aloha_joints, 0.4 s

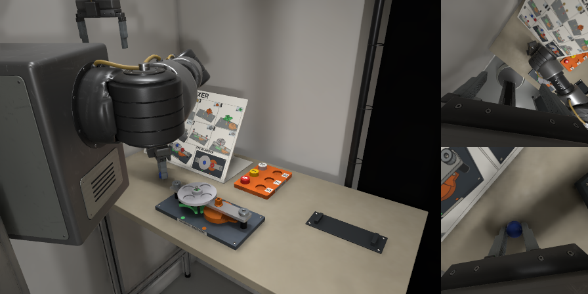R joints 88 -3 -125 60 -58 15 36, 593 -59 14, 0 0 -100, -84 -54 0, 31. L joints 140 -6 -126 68 -76 61 154, 539 51 470, 0 0 -100, 0 -100 0, 110. Torso joints 814. Base. Camera -363 -446 586, 89 16 -42, 17 -99 -2
[2.451, -0.102, -2.199, 1.185, -1.326, 1.066, 2.695, 1.00, 1.534, -0.056, -2.174, 1.048, -1.017, 0.258, 0.622, 0.28, 0.814, 0.000, 0.000, 0.000]

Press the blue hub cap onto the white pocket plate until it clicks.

[2.452, -0.104, -2.198, 1.185, -1.327, 1.067, 2.696, 1.00, 1.623, 0.059, -2.085, 1.291, -1.087, 0.188, 0.756, 0.00, 0.814, 0.000, 0.000, 0.000]
